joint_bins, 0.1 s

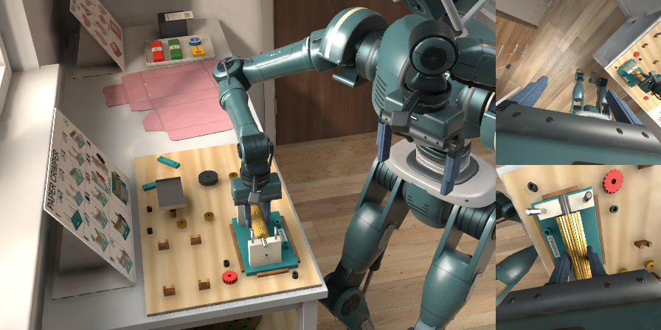R joints 55 54 -76 118 -114 86 2, 372 -207 85, 0 1 -100, 87 -50 0, 32. L joints 138 44 -107 96 -55 104 -129, 405 218 478, 0 0 -100, 0 -100 0, 110. Torso joints 413. Base. Camera 1103 657 1065, -51 -63 -58, -75 66 -4

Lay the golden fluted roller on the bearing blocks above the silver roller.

128 128 128 128 128 128 128 99 128 128 128 128 128 128 128 255 128 128 128 128
